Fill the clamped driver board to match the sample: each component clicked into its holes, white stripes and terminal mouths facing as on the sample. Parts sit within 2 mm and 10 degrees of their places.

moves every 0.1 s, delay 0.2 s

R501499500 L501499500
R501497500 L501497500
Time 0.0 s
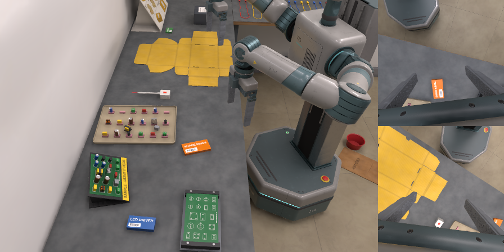C543 R530685595500600500533500406128e539634678 L548704486500600500533500406128e614649435

R501493500e499495499 L501493500e498495501
R501486501e499488499 L501486501e498488501
R501479501e499480499 L501478501e498480501
R501472501e499475499 L501471501e498475501
R501467500e499472498 L501467501e498472501
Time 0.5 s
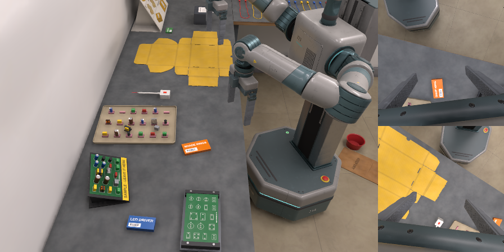C543 R530683595500600500533500406128e539632678 L548702486500600500533500406128e615648435

R501466500e499471498 L501466500e498471501
R501469500e499472498 L501469500e498471501
R501471501e499473499 L501471500e498472501
R501472501e499473499 L501472500e498473501
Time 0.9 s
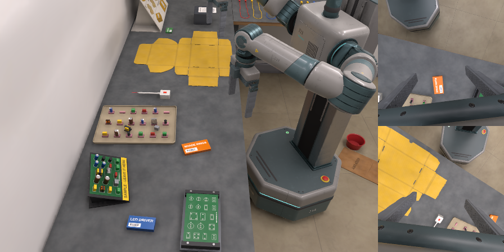C543 R530674595500600500533500406128e539623678 L548692486500600500533500406128e614639435

R501471501e499473499 L501471501e498473501
R502471500e499473498 L501471501e498473501
R502473500e498474498 L501473501e498474501
R501472500e498474498 L501472500e498474500
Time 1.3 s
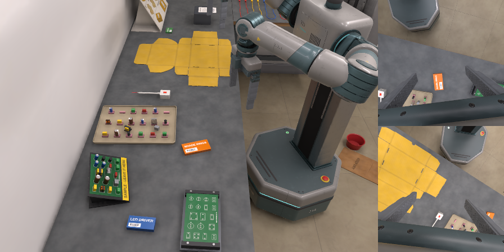C543 R530664595500600500533500406128e539614678 L548683486500600500533500406128e614629435

R501472500e498473499 L501472500e498473500
R501470501e499472499 L501470500e499472500
R501470501e499472499 L501470501e498472501
R501471501e499473499 L501471501e498473501
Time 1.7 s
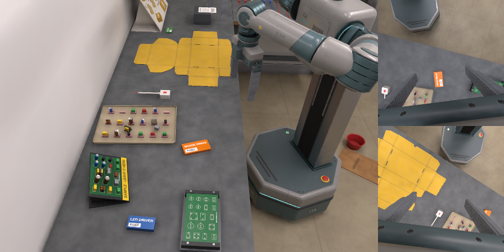C543 R530655595500600500533500406128e539605678 L548674486500600500533500406128e614620435

R501474500e498474499 L501474501e498474500
R501479500e498476499 L501479500e498477499
R501486500e498483499 L501486500e499484499
hold
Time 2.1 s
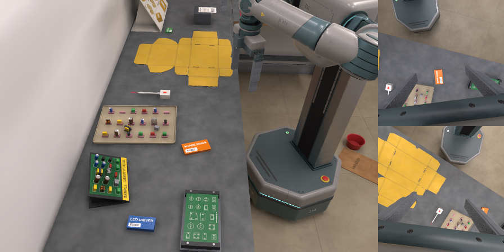C543 R530647595500600500533500406128e539595678 L548666486500600500533500406128e614611435

hold
hold
hold
B503503502
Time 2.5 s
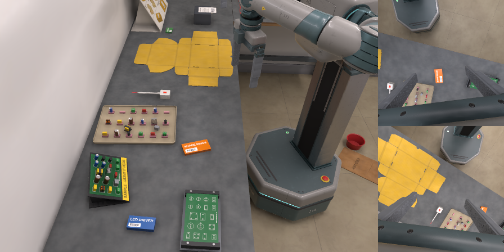C543 R530643595500600500533500406128e539591678 L548662486500600500533500406128e614607435

B508509507
L501499499 B514516513
B520523519
B527530524
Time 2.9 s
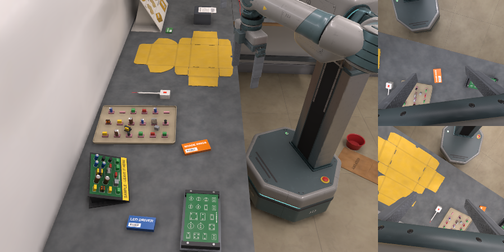C543 R529643592500600500534500406128e537591675 L548661483500600500534500406128e615606432

B532537529
B536542533
B539546537
R503498500 B543550540
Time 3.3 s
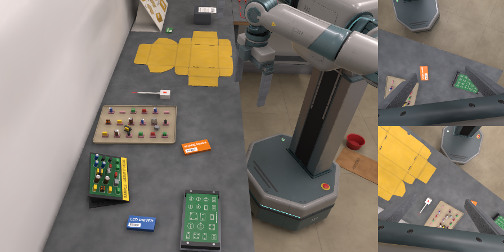C543 R523643569500600500540500408128e526591652 L549661462500600500540500408128e619607415

B545553542
B546555544
B547556545
B547556545
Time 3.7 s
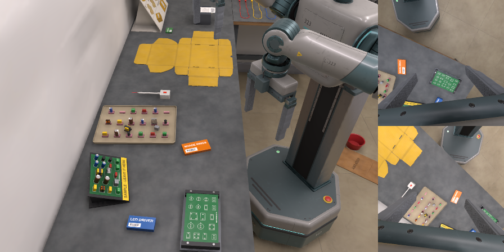C543 R517643523500600500552500414128e510591612 L556661420500600500552500414128e630606387

B546555543
B544552541
B542549539
B539545537
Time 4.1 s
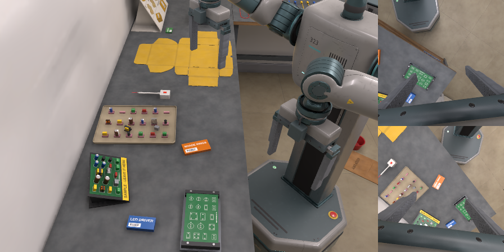C543 R516643477500600500562500422128e498591564 L568662379500600500562500422128e646606356

B535540533
B530534528
B524528522
B519522517
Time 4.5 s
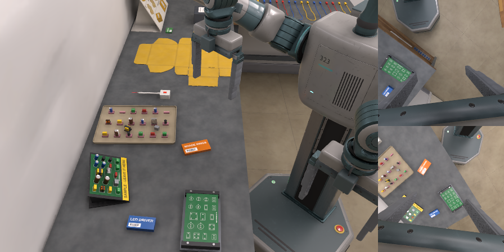C543 R519643443500600501569500428128e493591523 L580662351500600500569500428128e662606332

B513515512
B506507506
hold
hold
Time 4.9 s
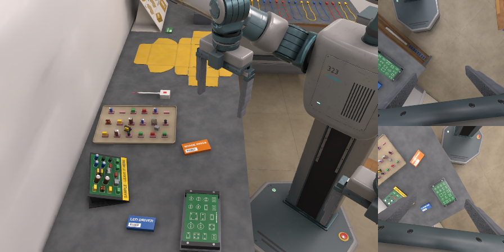C543 R523643423500600501573500432128e492591503 L589662334500600501573500432128e671606321

hold
hold
hold
hold
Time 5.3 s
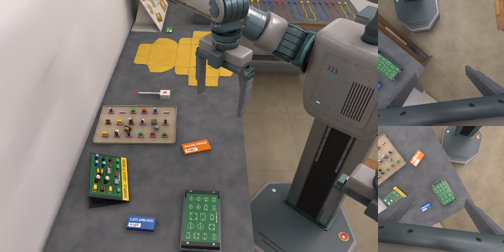C543 R522642425500600500573500432128e492591502 L588661336500600500573500431128e671606320

hold
hold
hold
hold
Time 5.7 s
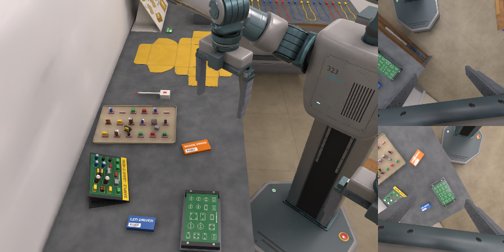C543 R523643424500600500573500432128e492591502 L588661335500600500573500432128e671606320

hold
R495505508500506500500
R488512518500514500500
R477522532500524500500
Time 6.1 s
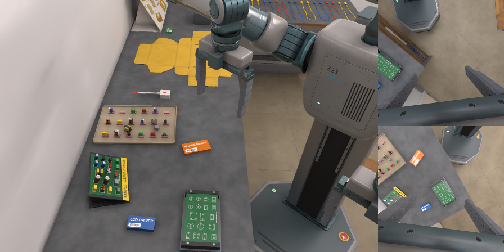C543 R523643424500600500573500431128e492591502 L588661335500600500573500432128e671606320

R469529542500531500500e492523548
R463535549500538500500e493528557
R461538553500541500500e495533561
R459540555500543500500e498538562
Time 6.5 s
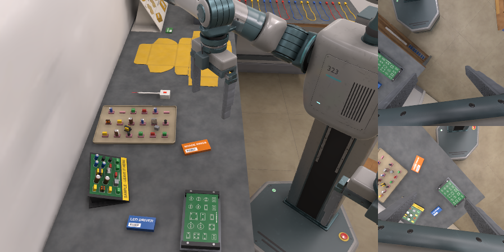C543 R515650434500600500552500415128e490596511 L588661335500600500573500432128e671606320

R459540556500543500500e502539561
R459540556500543500500
R459540555501543501500
R459540555501543501500
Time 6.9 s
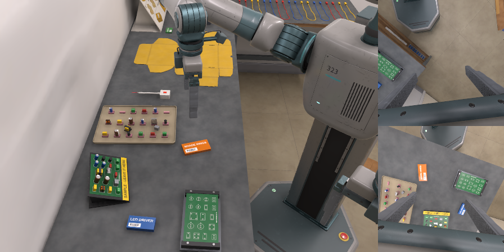C543 R501663452501600500506500400128e489607533 L588661335500600500573500432128e671607320

R459539556501543501500
R458536557500542501500
R457533558500542501500
R456529560501541501500
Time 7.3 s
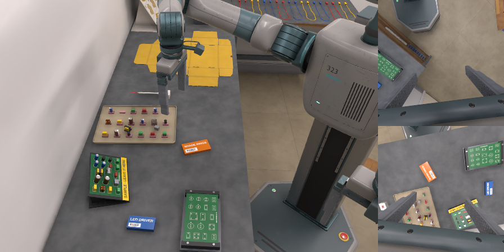C543 R489675467501600500463500407128e493622551 L588661335500600500573500432128e671606320

R454524561501540500500
R453518562501538501500
R452513563501536501500
R452508563501534501500
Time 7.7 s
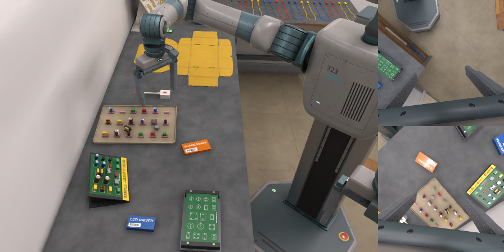C543 R474686487501600500425500434128e500635566 L588661335500600500573500432128e671606320

R452505563501533501500
R455503560501531501500e510512511 Le498500500
R459502555501528501500
R467500543500522501500
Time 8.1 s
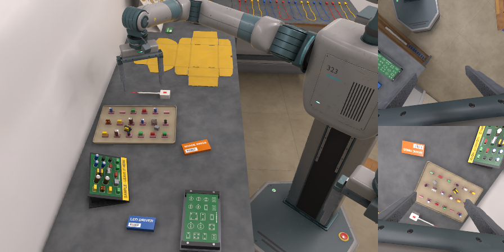C543 R458690507501600500405501470128e506642575 L588661335500600500573500432128e671607320

R476499532501516501500
R486498518
R493498508501504501500
hold
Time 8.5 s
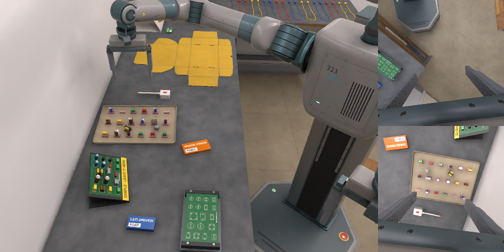C543 R445691524501600500400501499128e509644577 L588661335500600500573500432128e671606320

R500498500500500501500
hold
hold
hold
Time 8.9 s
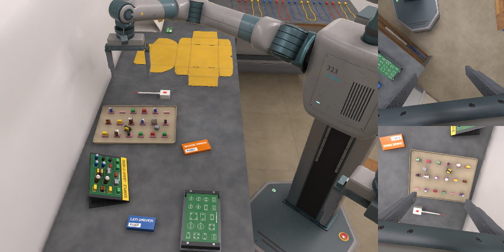C543 R444691525501600500400501501128e508644577 L588661335500600500573500432128e671606320

R502498500
R503497499
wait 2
R502497500
hold
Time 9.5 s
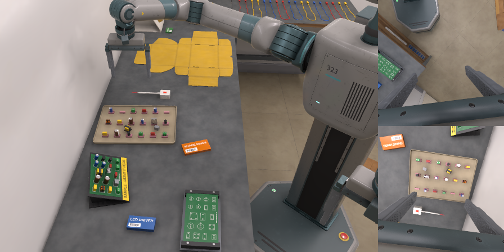C543 R444691525500600500400500501128e509644577 L588661335500600500573500432128e671606320

hold
hold
R507506496500500500491
R513515490500500500473
R523527483
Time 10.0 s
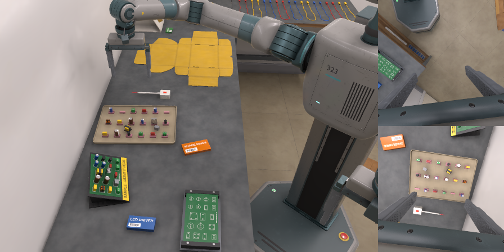C543 R445690525500600500400500501128e509644577 L588661335500600500573500432128e671606320

R530535476500500500480
R536542471
R539547468499500500479e505508504
R541550467e502507501
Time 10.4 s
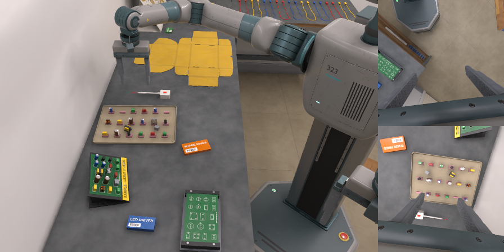C543 R450698521500600501400500501080e510646579 L588661335500600500573500432128e671606320

R542550466499500500482
R541550467
R540550468499500500488
R535548472
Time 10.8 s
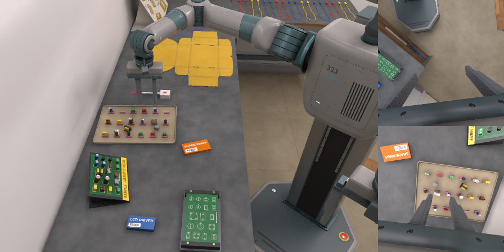C543 R462714510500600501400500501041e511648580 L588661335500600500573500432128e671606320

R529545477
R520538485
R512529491
R506517496
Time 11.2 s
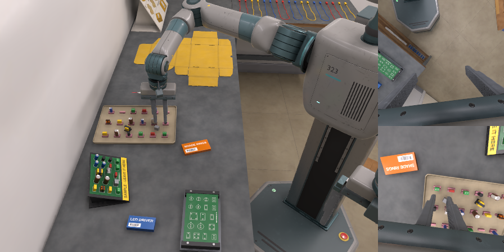C543 R474730500500600501400500501029e508646576 L588661335500600500573500432128e671606320

hold
hold
hold
hold
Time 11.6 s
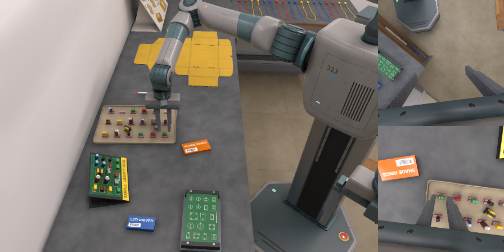C543 R477738498500600500400500501029e506645574 L588661335500600500573500432128e671606320

R501506500500499500500
R501512501
R501516501
R501515501500499500500
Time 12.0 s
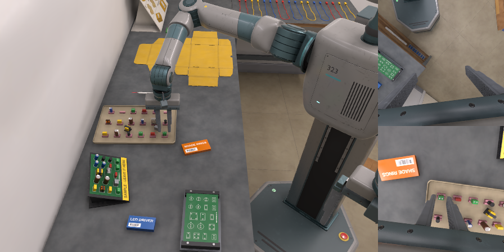C543 R477739498500600500400500501029e506645574 L588661335500600500573500432128e671606320

R502510500
R502505500500500500471
R501500500
hold
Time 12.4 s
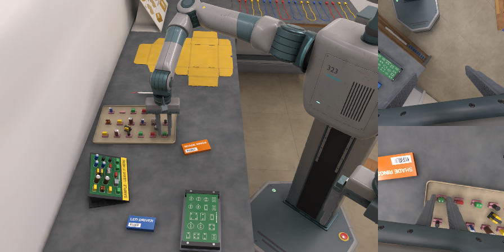C543 R477744498500600500400500499029e504644572 L588661335500600500573500432128e671606320

hold
R501497500
R501488500
R501476500
R502458498500499500500
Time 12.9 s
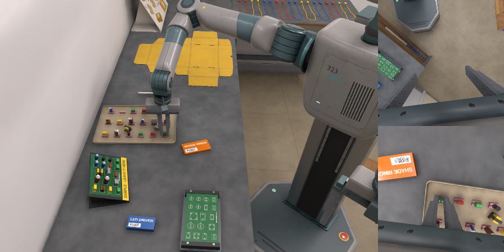C543 R477744498500600500400500500015e504644572 L588661335500600500573500432128e671606320

R504446493500497500500
R511445476500491500500
R518452457500484500500
R525467438501477500500e464479453 Le498500500
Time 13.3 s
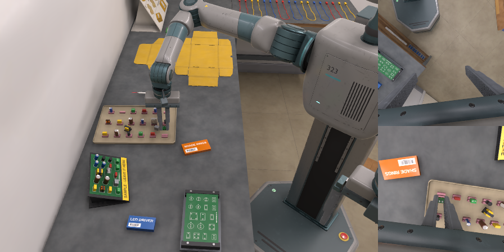C543 R477734498500600500400500499015e507645575 L588661335500600500573500432128e671606320

R529480427501473500500e457478438
R533491422500471499500e457480428
R533495420499470499500
R533495421499470500500
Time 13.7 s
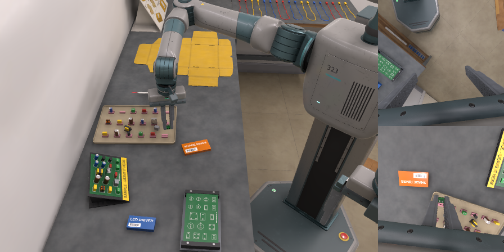C543 R482721484499600500402499481015e497639563 L588661335500600500573500432128e671606320

R533495421499470500500
R532495421499471500500
R532495420499471499500e482487410
R532495420499471500500e489487407
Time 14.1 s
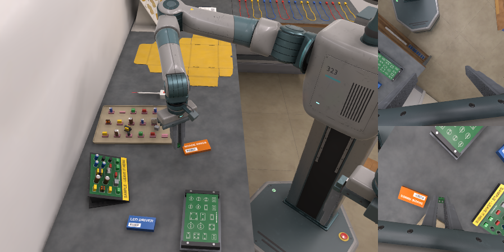C543 R492720458500600501414500450015e485633537 L588661335500600500573500432128e671606320

R533495421499470500500e495489409
R533496421499470500500e501494411
R532495421499471500500e507496413
R531495421499471500500e513499413
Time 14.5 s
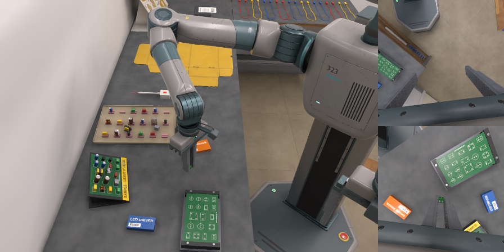C543 R503719428500600501438501421015e480629507 L588661335500600500573500432128e671606320

R532496422499471500500e518501416
R531500425499472500500e522506420
R528505431499474500500e523509430
R521517448499480500500e520515445
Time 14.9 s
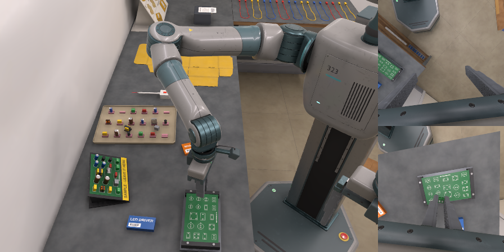C543 R513717402500600501468501405015e483627478 L588661335500600500573500432128e671606320

R513527467499487500500
R506529485
R501525496
R500514501
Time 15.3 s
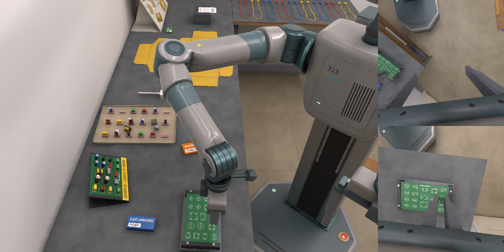C543 R521722383500600501493501400015e490631458 L588661335500600500573500432128e671606320

R500507502
hold
hold
hold
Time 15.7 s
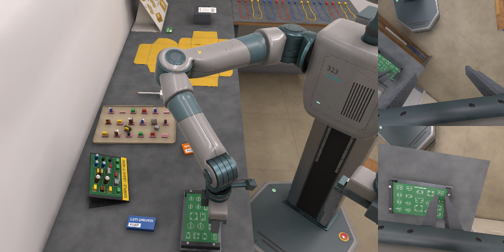C543 R522728381500600500495500400015e491635457 L588661335500600500573500432128e671606320

hold
hold
R500499502
R499500502
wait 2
R500499502
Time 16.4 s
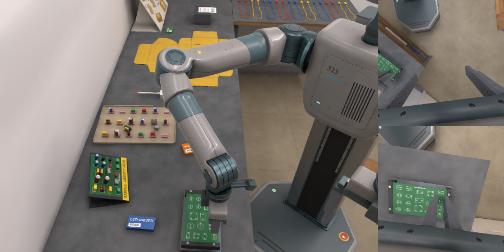C543 R521728381500600500494500400015e491635457 L588661335500600500573500432128e671606320

hold
hold
R502506501
R502514501
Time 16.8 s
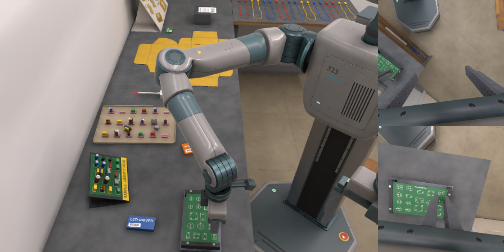C543 R521729382500600500494500400015e490635457 L588661335500600500573500432128e671606320

R503521501
R502523501499500500500
R501521501
R501517501
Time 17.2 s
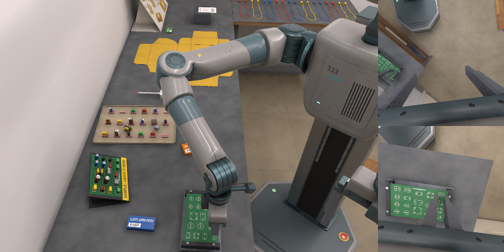C543 R522733382501600501494501400015e491638456 L588661335500600500573500432128e671606320

R501512501
R500507501
R500504501
R500504501
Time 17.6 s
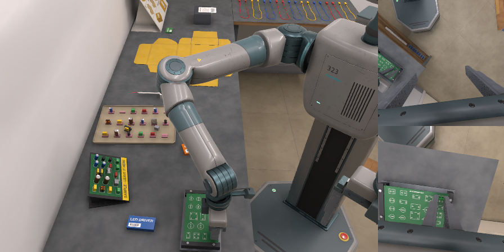C543 R522739382500600500494500400015e491642456 L588661335500600500573500432128e671606320

hold
hold
hold
hold
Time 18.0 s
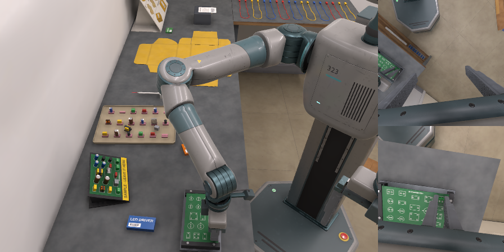C543 R522740382500600500494500400015e491643456 L588661335500600500573500432128e671606320

R500502502
R500505502
R500507501
R501508501
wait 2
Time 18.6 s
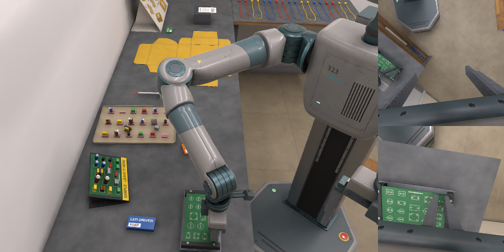C543 R522741382500600499494499400015e491643456 L588661335500600500573500432128e671606320

R501502502
R501497502
R501496502
hold
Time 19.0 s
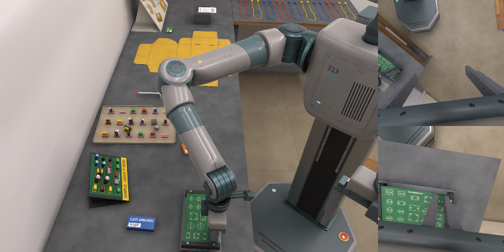C543 R522741381500600499494499400015e491643455 L588661335500600500573500432128e671606320

hold
hold
hold
hold
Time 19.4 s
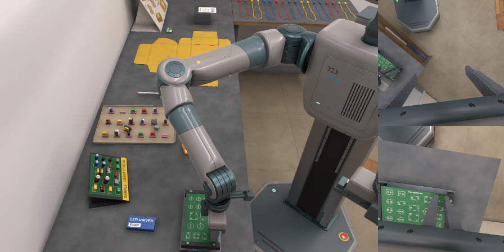C543 R522741381501600500494500400015e491643456 L588662335500600500573500432128e671606320

R500496501500500501510
R500496501500500501506
hold
hold
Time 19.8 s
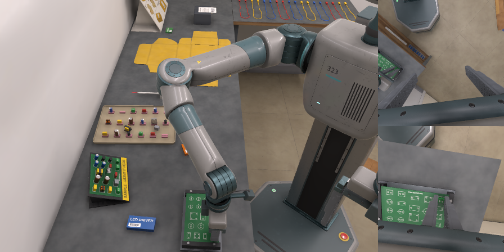C543 R522741382500600499495500400026e491643456 L588661335500600500573500432128e671606320

R499497501
R500489501
R500477501
R500463501e499477503
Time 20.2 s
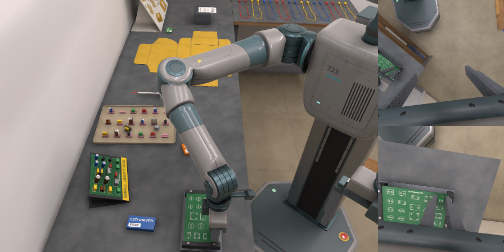C543 R522740382500600500495500400021e491643456 L588661335500600500573500432128e671606320

R497454507500502500506
R489449520500507500500
R479454538500513500500
R468470555500520500500
